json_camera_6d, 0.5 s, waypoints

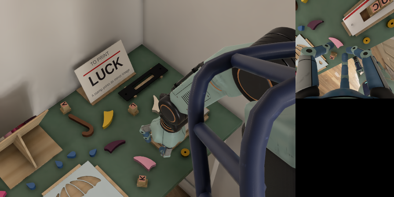R 40 131 1204, -13 47 87, 92 38 -6, 26, tips 0 -39 146, 10 6 146, -10 6 147. Camera 1152, 1 -59 -80
{"arm": {"position": [0.040, 0.131, 1.204], "rotation": [0.366, -0.797, 0.481, 0.921, 0.385, -0.064], "gripper": 0.026, "thumb": [0.000, -0.039, 0.146], "index": [0.010, 0.006, 0.146], "middle": [-0.010, 0.006, 0.147]}}

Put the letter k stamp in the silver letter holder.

{"arm": {"position": [-0.002, 0.207, 1.187], "rotation": [0.093, -0.811, 0.577, 0.994, 0.105, -0.014], "gripper": 0.026, "thumb": [0.000, -0.040, 0.146], "index": [0.010, 0.006, 0.146], "middle": [-0.011, 0.007, 0.147]}}
